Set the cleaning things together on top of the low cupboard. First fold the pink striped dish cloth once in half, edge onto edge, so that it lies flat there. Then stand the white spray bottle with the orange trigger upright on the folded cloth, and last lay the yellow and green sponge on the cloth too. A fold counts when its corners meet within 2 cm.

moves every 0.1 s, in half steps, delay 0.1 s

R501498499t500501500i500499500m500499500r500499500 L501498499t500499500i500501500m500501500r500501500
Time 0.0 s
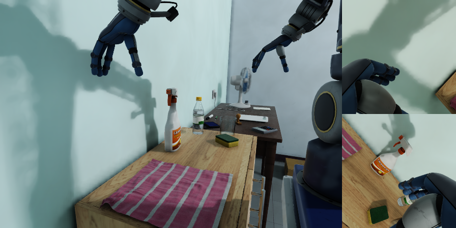C513 R587501437500600500410500544081t513490603i518589604m503590605r489590602e589430355 L472502368500600500590500456081t513510603i518411604m503411605r489410602e544431295

R491504497t500512501i500488501m500488500r500488500 L504504496t500489501i500512501m500512500r500512500
R477516495t500511501i500486501 L508512491t500488501i500514501r500512500
R457528492t500514500i500487500m500488500r500489500 L514524486t500486500i500513500m500512500r500511500
R439538491t500512500i500489500m500488500r500489500 L518536481t500488500i500511500m500512500r500512500
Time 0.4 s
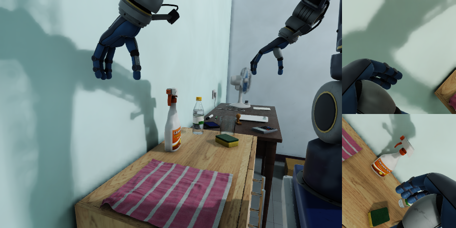C513 R583504436500600500410500544065t513500604i518576605m503579605r489579602e589430354 L473504367500600500590500456065t513500605i518423605m503421605r489421602e544431294

R426546490500498500500t500513500i500488500m500488500r500488500 L517544480500498500500t500487500i500512500m500512500r500512500
R422550489t500513500i500488500m500488500r500488500 L515548481t500487500i500512500m500512500r500512500
R419552489t500502500i500499500m500499500r500493500 L512552484500498500500t500498500i500501500m500501500r500506500
R419552489501498501500t501512498i500494499m500497499r500494500 L508554489t501488498i500506499m500503499r500506500
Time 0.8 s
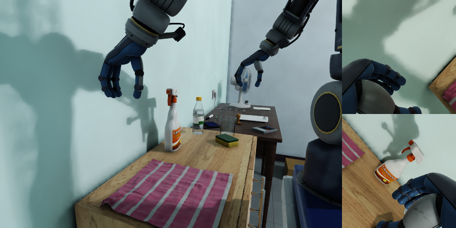C513 R567515435500600500410500543036t513515604i518563605m503565605r490565602e587430355 L476514363500600500590500457036t513485604i518437605m503435605r490435602e545431294

R419552489t500503500i500497500m500495500r500496500 L504556493t500497500i500503500m500505500r500504500
R419552489t500503500m500495500 L500554497500498500500t500497500m500505500
R419552489t500498500i500500501m500498500 L496554501t500502500i500500501m500502500
R421552490500498500500t501515497i500491498m500497499 L493554507t501485497i500509498m500503499
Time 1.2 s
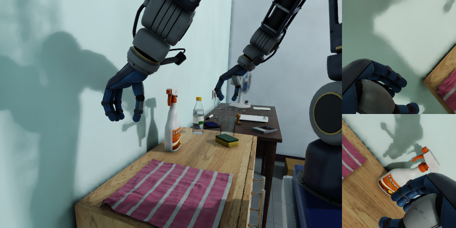C513 R548527432500600500410500543029t513519604i518560605m503561605r490561602e584431360 L476527362500600500591500458029t513481604i518440605m503439605r490439602e542432298

R422552489t500501500i500498500m500499500 L492552509t500499500i500502500m500501500
R419550489t500509498i500494498m500496499 L489552512501498501500t500491498i500506498m500504499
R419550489501498501500t499493502i500505501m500500501 L486550512t499507502i500495501m500500501
R421552490 L486550512500498500500t499506501
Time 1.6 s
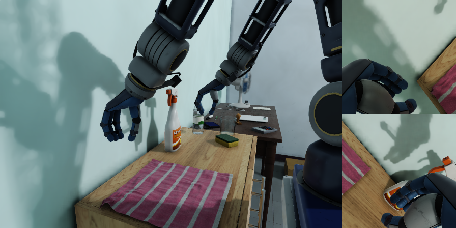C513 R530539430500600500409500542018t513526603i518555604m503559605r490560602e579434369 L474539365500600500591500459018t513474603i518445604m504442605r490439602e537435308

R421552490 L485550513
R419550489t500497500 L486550514
R419550489500498500500e466538561 L488550513
R419550489 L485550513501498501500
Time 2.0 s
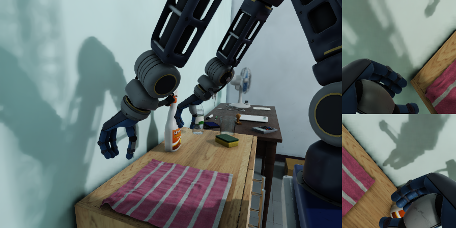C513 R511551428500600500409500541028t512520605i518560606m503560606r490560602e573440383 L470551368500600499591499459028t512481604i518440606m503440606r490439602e534441321

R421548490 L485548513
R425546492 L488548513
R438538493501498501500 L489540512
R453528494 L493528507500498500500
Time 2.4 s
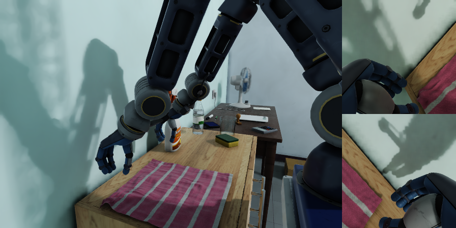C513 R494563426500600500408501540028t512519604i518560606m503560606r490560602e557448389 L467563371500600500592500460028t512481604i518440606m503440606r490439602e523448325

R473516496 L497514503
hold
hold
L501498499
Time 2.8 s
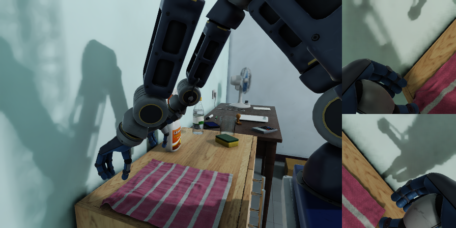C513 R489566426500600500408500539028t512519604i518560606m503560606r490560602e549452389 L466566372500600500592500461028t512481604i518440606m503440606r490439602e519451327

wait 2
R503496500
L501496499
R501496499
hold
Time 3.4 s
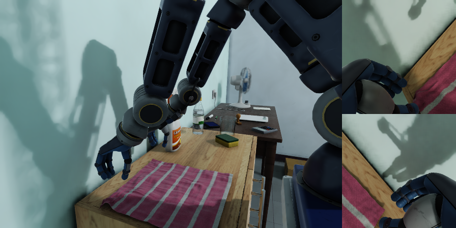C513 R489565426500600500408500539028t512519604i518560606m503560606r490560602e549451389 L466566372500600500592500461028t512481604i518440606m503440606r490439602e519451327

hold
R494516503500502500500 L492516500
R486536506 L482534502500502500500e465528511
R483556509500502500500 L477556503e448542514
R486568509e429552501 L477568503500502500500e431554508
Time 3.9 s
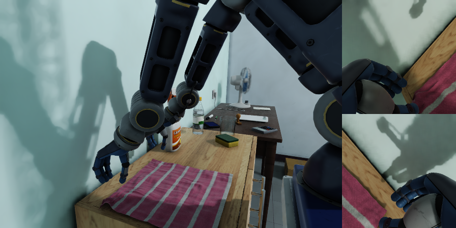C513 R487570426500600500408500540028t512519604i518560606m503560606r490560602e545454390 L464569372500600500592500460028t512481604i518440606m503440606r490439602e516453328

R490562504500502500500e432548493 L484562502e435550498
R497544500 L496546501503502500500e455538498
R503522500 L503524500e477520500
R503506500 Le492506500
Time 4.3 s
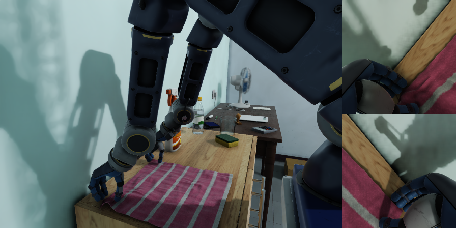C513 R485583428500600500409500541028t512519604i518560606m503560606r490560602e533464390 L460583373500600500591500459028t512481604i518440606m503440606r490439602e503464329

hold
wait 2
R501498499
L501500499
R501502499 L501502499
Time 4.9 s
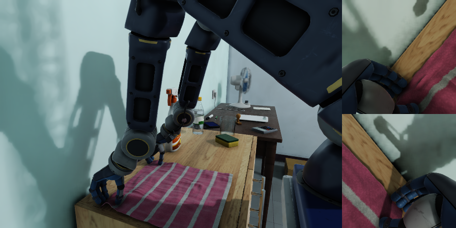C513 R485584428500600500409500541028t512519604i518560606m503560606r490560602e532465390 L460584373500600500591500459028t512481604i518440606m503440606r490439602e502464329

R501504499 L501504499
R501502499 L500506500
R501504499 L501508499
Lm500499500
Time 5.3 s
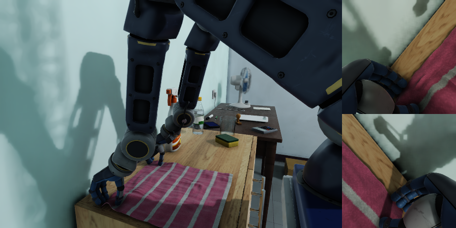C513 R485584428500600500409500541028t512519604i518560606m503559605r490560602e531465390 L460585373500600501591500459028t512482604i518441605m503441605r490439602e501465329

Rm500501500 Lt501499500
R503504497500500500500
Li500499500
hold
Rt501500500 Lt502499501m500499500
hold
Lt502498501
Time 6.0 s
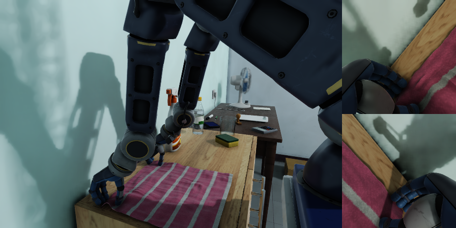C513 R485584428500600500409500541028t512519604i518560605m503559605r490560602e531466390 L460585373500600501591500459029t512482604i518441605m503440605r490439602e501465329

Rt501505500i500494499m500496500r500494500 Lt501494500i500505500m500505500r500505500
Ri500494500 L503506500
Rm500496500r500494500 L501504499t501493500i500505500m500505500r500505500
Rt500505500i500496500m500496500r500494500 L501504499t501499500i500505500m500505500r500505500
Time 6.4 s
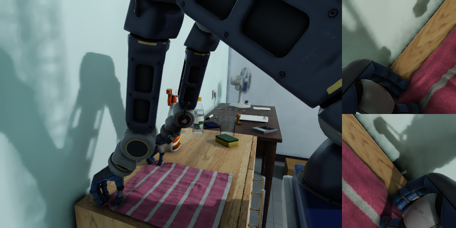C513 R485584428500600500409500541022t512521604i518555605m503556605r490555602e531465390 L460585373501600500591499459023t512480605i518445605m503444605r490444602e502465329

Ri500495500m500496501r500494500 Li500505500m500505500r500505500
Rt500504500i500495500m500496501r500494500 Li500505500m500505500r500506500
Rt500505500i500495500m500495500r500494500 Li500506500m500505500r500506500
R503504500t500505500i500494500m500495500r500494500 Li500506500m500505500r500506500
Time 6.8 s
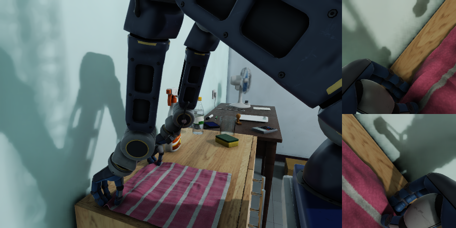C513 R485584428500600500409500541014t512524605i518550606m503551605r489548603e531465390 L460585373500600500591500459017t512479605i518450606m504450605r490450602e502465329

Rt500506500i500494500m500495500r500494500 Li500506500m500505500r500506500
R503502500t500507499i500494499m500495500r500494499 L503506497i500506500m500506500r500506500
Rt500507500i500493499m500495500r500494499 Li500506499m500506500r500506500
R501504499t500507500m500495500 Li500506498m500506499r500505499
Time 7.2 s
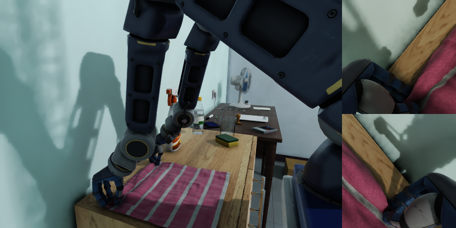C513 R485584428500600500409500541003t512529605i518543605m503545605r489541602e531465390 L460585373500600501591500459011t512480605i518457606m503456606r489457603e501465329

Rt500504500i500496499m500495500r500498500 L504506499t500496499i500502499m500502499
Rt501502499i500496499m500495500 Lt501487497i499505498m500502498
Rt501514496i499495498m500497498 Lt502480495i499508497m500504498r500501500
R504504499t502522492i498490496m501495497 L501506499t502477492i499511495m501506497
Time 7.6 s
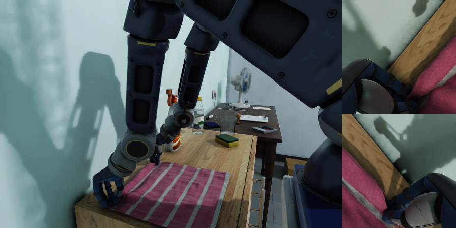C513 R485584428500600500409500541000t512529606i518541605m503541606r489538602e531465390 L460585373500600500591500459002t512475604i517462604m503459605r489461602e501465329

Rt503529488i498488494m501494496 Lt502479493
Lt502478493i498511495m501507497
R503504500
Lt503479492
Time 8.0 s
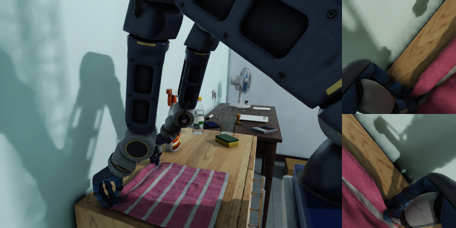C513 R485584428500600500409500541000t512531605i519541605m504542606r489538602e531465390 L460585373500600501591500459000t512473604i518462604m505459605r489462602e501465329

Rt503526489 Lt503478492m499508497
hold
hold
Lt503477491
R503496500 L506498497m502507496
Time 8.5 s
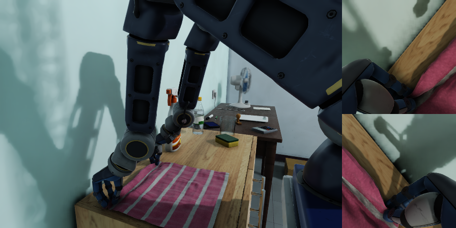C513 R485584428500600500409500541000t513531605i519541605m504542606r489538602e531465390 L460585373500600501591500458000t512473604i518462604m502461605r489462602e501465329

R500478500 L504480499e507488490
R497452503 L501452501499498501500e521470484
R496424504 L499426504e544452489
R496416507 L496414507e561448497
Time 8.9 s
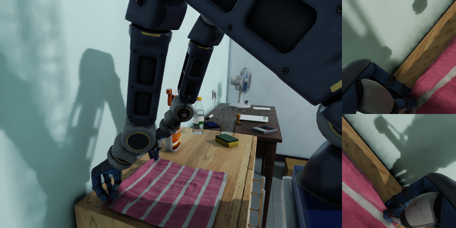C513 R484577428500600500409500541000t513531605i519541605m504542606r489538602e535462389 L460578373500600500591500459000t511471604i518462604m502462605r489462602e503462327

R493424507 L493420507499500499500t504479492m502506497e564456503
R493434507499500499500 L493430507e561468509
R493446507 L494440506e545476505
R496454507501500501500 L497454506
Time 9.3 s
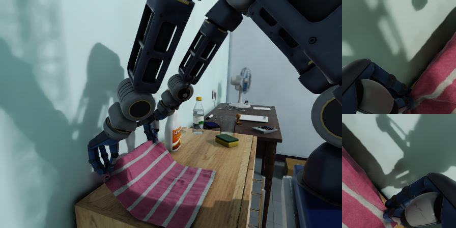C513 R483561430501600500409501541000t513532605i519541605m504542606r489538602e550453392 L458561375500600499591500459000t511471604i518462604m504461605r489462602e517452327

R496460504 L497464503m500507496
R496464501 L497466500
R499466501 L497466500
R497462500 L497464503
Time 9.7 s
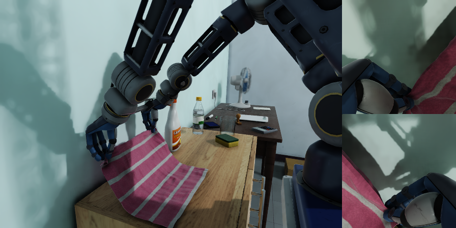C513 R482553431500600500409500541000t513532605i519541605m504542606r489538602e565455402 L457553376500600499591500459000t511470604i518462604m504461605r489462602e520448324

R499440501 L499442504
R499416501 L499414501
R500404500 L500402500
R500402500 L501402499
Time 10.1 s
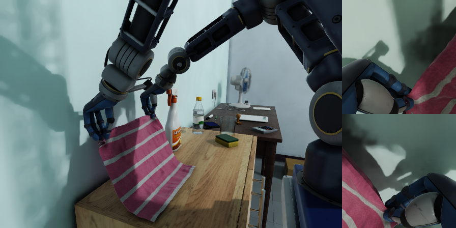C513 R481538432500600500409500541000t513532605i519541605m504542606r489538602e574454404 L457538377500600499591500460000t511470604i518462604m504461605r489462602e519444315

R501406499 L501406499
R500412497 L501412499
R501430499e517502503 L501430499
R501450499e513504507 L501450499
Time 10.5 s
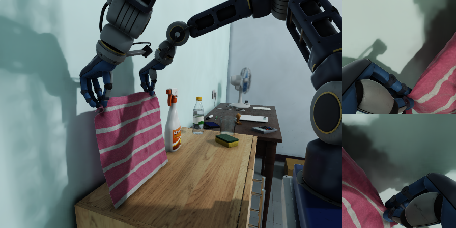C513 R481518432500600500409500541000t513532605i519541605m504542606r489538602e581452402 L457519377500600499591500459000t511470604i518462604m504461605r489462602e523439305

R501472499e504502501 L501472499
R501490499
L501498499
hold
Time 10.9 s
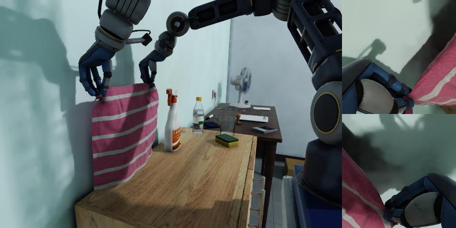C513 R481513432500600500409500541000t513532605i519541605m504542606r489538602e583453403 L457514377500600499591499459000t511470604i518462604m504461605r489462602e525438303

hold
hold
hold
hold
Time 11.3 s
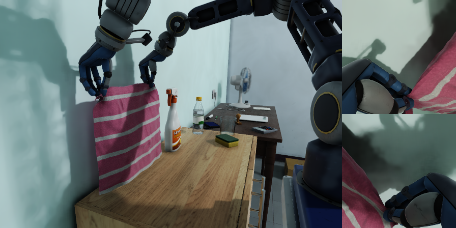C513 R481514432500600500409500541000t513532605i519541605m504542606r489538602e583453403 L457514377500600499591500459000t511470604i518462604m504461605r489462602e525438303

hold
hold
hold
hold
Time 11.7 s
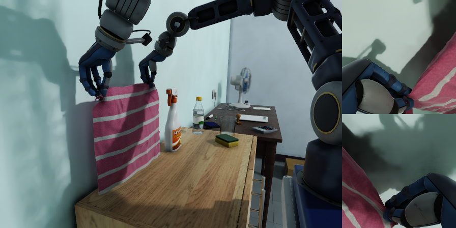C513 R481514432500600500409500541000t513532605i519541605m504542606r489538602e583453403 L457514377500600499591499459000t511470604i518462604m504461605r489462602e525438303

hold
hold
hold
hold
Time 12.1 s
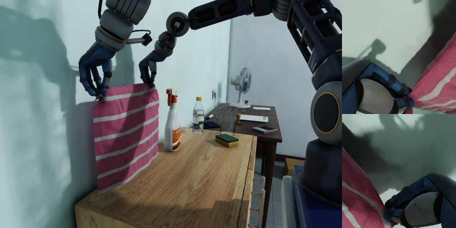C513 R481514432500600500409500541000t513532605i519541605m504542606r489538602e583453403 L457514377500600499591499459000t511470604i518462604m504461605r489462602e525438303

hold
hold
hold
hold
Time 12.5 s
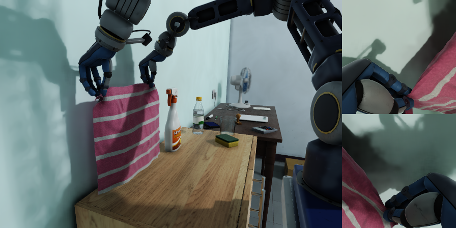C513 R481514432500600500409500541000t513532605i519541605m504542606r489538602e583453403 L457514377500600499591499459000t511470604i518462604m504461605r489462602e525438303

hold
hold
hold
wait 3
R517508491 L517508491501500501500
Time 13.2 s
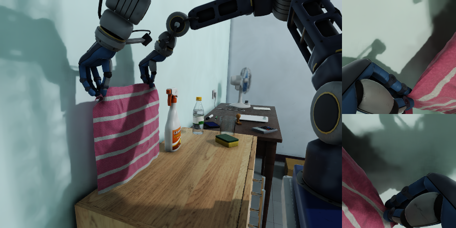C513 R481514432500600500409500541000t513532605i519541605m504542606r489538602e583453403 L457514377500600499591499459000t511470604i518462604m504461605r489462602e525438303

R534520482 L534518482
R552532475 L552530475
R566542469 L566542469
R571550466 L569552466
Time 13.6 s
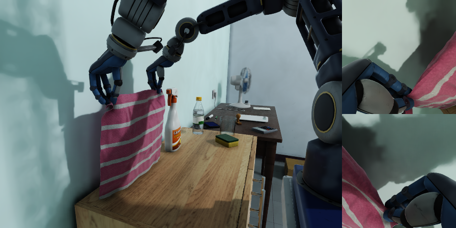C513 R489519428500600500409500541000t513532605i519541605m504542606r489538602e588450400 L465519373500600500591500459000t511470604i518462604m504461605r489462602e529436302

R570554468e532476464 L569556466
R569560469 L569560469501500499500
R567562468 L567562470
R566564469 L566564469
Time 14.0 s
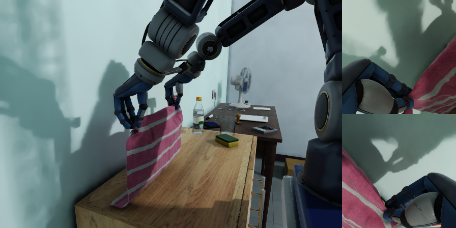C513 R505533421500600500409500541000t513532605i519541605m504542606r489538602e596445392 L480533366500600500591500459000t511470604i518462604m504461605r489462602e537433301

R563564472 L565562470500500500500
R556556473 L555554475
R549544475e433472446 L546546478
R543542478e450488474 L545546479
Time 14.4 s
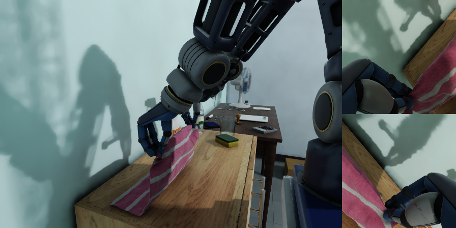C513 R517546415500600500409500541000t513532605i519541605m504542606r489538602e588438380 L493546360500600500591500459000t511470604i518462604m504461605r489462602e539434304

R545556482 L545558479
R538568487 L535568484
R500564503e430528541 L494562503
R458552521e413534538 L455550521
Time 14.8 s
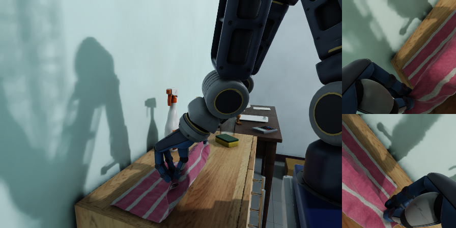C513 R525559412500600500409500541000t513532605i519541605m504542606r489538602e577438380 L501559357500600500591500459000t511470604i518462604m504461605r489462602e534437312

R448534522e427530524 L448534522
R461520518e449520512 L461520518
R480508509 L479508507
hold
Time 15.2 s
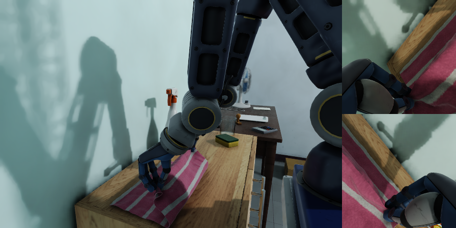C513 R515566416500600500409500541000t513532605i519541605m504542606r489538602e562444386 L491567362500600500591500459000t511470604i518462604m504461605r489462602e523444319

hold
hold
R489506506 L486504506
R472514515500502500500e462518505 L469514515501502501500
R461520521e443524501 L457522522500504500500
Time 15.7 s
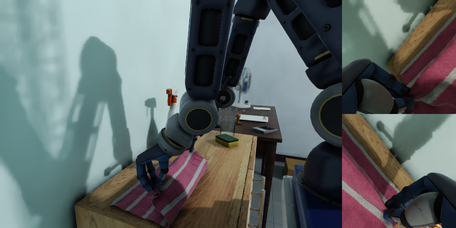C513 R514567417500600500409500541000t513532605i519541605m504542606r489538602e560445387 L489567362500600500591500459000t511470604i518462604m504461605r489462602e522445320

R454524522501504501500e436530503 L448524525500504500500
R451528525e435534501 L445526525
R448528525500504500500e436538500 L445528525500502500500
R451530525e436540497 L447528526500504500500
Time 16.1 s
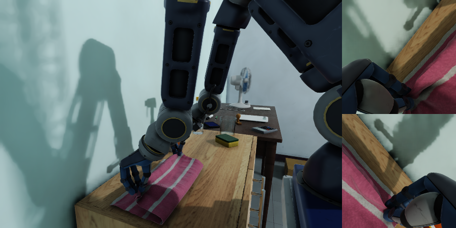C513 R504573422500600500410500543000t513532605i519541605m504542606r489538602e547452388 L478573368500600500590500457000t511470604i518462604m504461605r489462602e514452324

R457532522503502500500e438542496 L450530524
R471534513503502500500e445540494 L466536515501502501500e453540505
R487532507e455536495 L485534507e453538497
R497520503e473522496 L494520503e472522495
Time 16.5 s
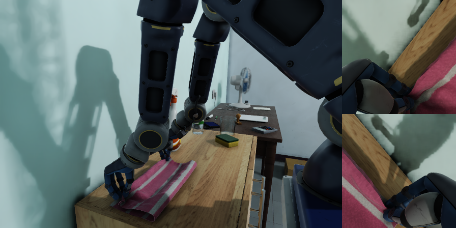C513 R494580427500600500411500545000t513532605i519541605m504542606r489538602e534460387 L467580373500600500589500455000t511470604i518462604m504461605r489462602e505460327

Re490508499 Le490508499
hold
R503498497
hold
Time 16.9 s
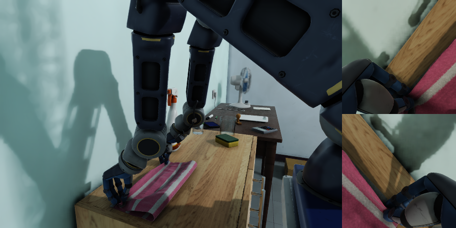C513 R494583427500600501411500545000t513532605i519541605m504542606r489538602e530463386 L466583374500600501589501455000t511470604i518462604m504461605r489462602e501463327

hold
Ri497488494m500493496r500501500 Lt504480492
Rt502516494i498495498m500499498r499506501 Lt503487495i499504498m499500498r499494501
Rt501500498i499508500m500509499r499512501 Lt502500499i500490501m499489500r499488501
Rt501490499i500514500m500515500r500517500 Lt501508500i500482501m499483500r499482500
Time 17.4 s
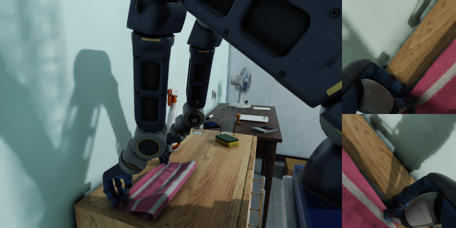C513 R494583427500600501411500545000t512532605i518542605m503543606r489540602e530463386 L466583374500600501589501455000t511470604i518461604m504461605r489461602e501463327

Rt501487499i499517500m500514500r501512500 Lt501511501i500482500m500484500r500486500
Rt500489500i500511500m500508500r501508499 Li499488500r501492499
Rt500495500i500504500r500504500 Lt500504501r501496500
Rr500503500 Li499499500
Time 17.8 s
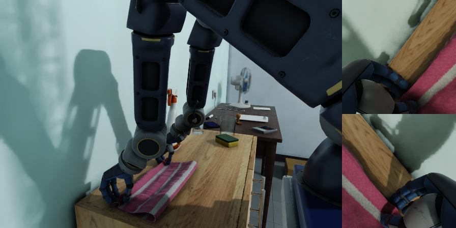C513 R494583427500600501411500545024t513522604i518558605m504558605r489555602e530463386 L466583374500600501589501455023t512478604i518443605m503444605r489444602e501463327

Ri500499500
hold
R501494499 L501494499
R501480499 L501480499
R504460499 L504460499
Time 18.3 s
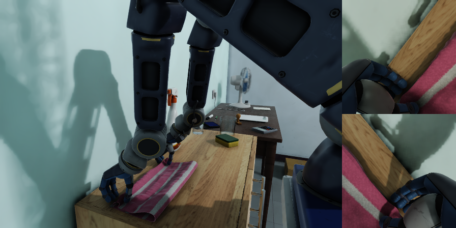C513 R494583427500600501411500545025t513520604i518558605m504558605r489558602e531463386 L466583374500600501589501455025t512480605i517442605m503442605r489442602e502463327

R510438496 L511438494
R515422493 L517424491
R522418488 L522418488
R527424487e570446479 L527424487
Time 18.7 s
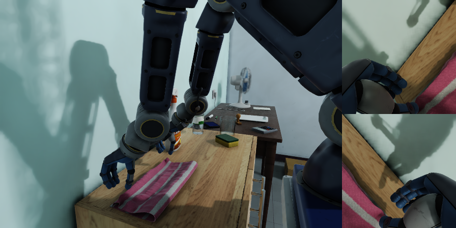C513 R495571426500600501411500545025t513520604i518558605m504558605r489558602e539453382 L468571373499600501589501455025t512480605i517442605m503442605r489442602e510453323

R524440487 L522440488
R517460491 L518460493
R508480494 L510480496e525488500
Le511498505
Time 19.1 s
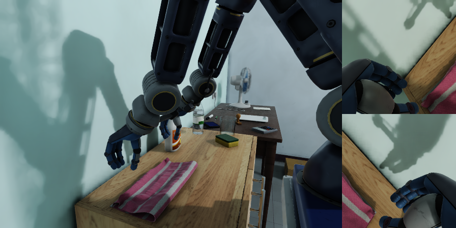C513 R500558424500600501411499545025t513520604i518558605m504558605r489558602e551444378 L473557371499600501589501455025t512480605i517442605m503442605r489442602e521444317

L501498499
hold
R504500501499498501500t500492500i500508500m500508500r500508500 L499498496
R516502512496494501500t500490500i500511500m500510500r500511500 L494498486499498501500
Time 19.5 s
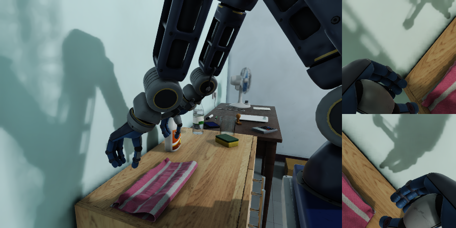C513 R500557424500600501411500545025t513520604i518558605m504558605r489558602e552443377 L473557370500600501589501455025t512480605i517442605m503442605r489442602e523444318

R530506523492488503500m500509500 L490496473499496501500
R547512537487478504500 L482494458500494500500
R562518548483472506500 L478494448500492500500
R565522557482470507500 L476496441500490500500
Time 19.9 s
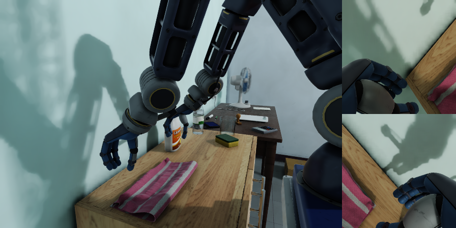C513 R506559429498600495407500536045t513511604i518568605m504568605r489569602e556446385 L471556365499600500590501457025t512480605i517442605m503442605r489442602e522443315

R562526560480470506500 L475494440500490500500
R558528564482468505500 L475494440499490499500
R555530567483468506500 L473494441499490499500
R549530567482470507500 L475494442500490500500
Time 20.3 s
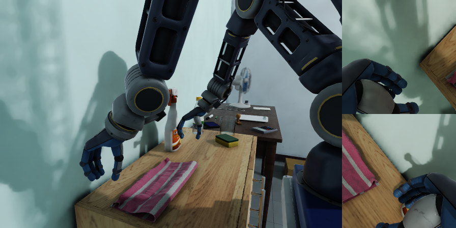C513 R520564442497598480401499513046t513510604i518568605m504569605r489569602e559457402 L465555352500600500594500465025t512480605i517442605m503442605r489442602e520441308

R541528561483472506500 L478494445500490500500
R531522549487478504500 L481496457500492500500
R522516535492486503500 L488498469e498500493
R512506517 L494498483500498500500e503500500
